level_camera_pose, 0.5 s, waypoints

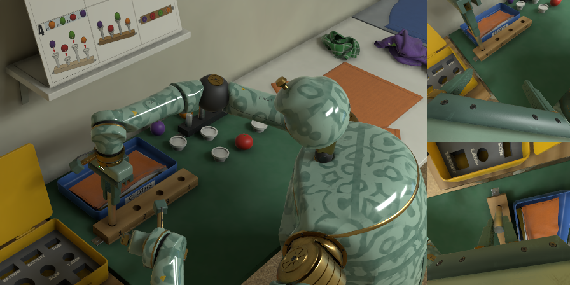R -175 1051 1141, 0 100 0, -75 0 67, 19. L -66 1037 977, -18 68 71, 97 26 -1, 110. Base. Camera 1172, 4 60 80, 100 -7 0
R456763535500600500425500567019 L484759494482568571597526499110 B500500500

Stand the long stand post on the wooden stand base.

R456766535501600500425500566000 L483759494482569570596527499110
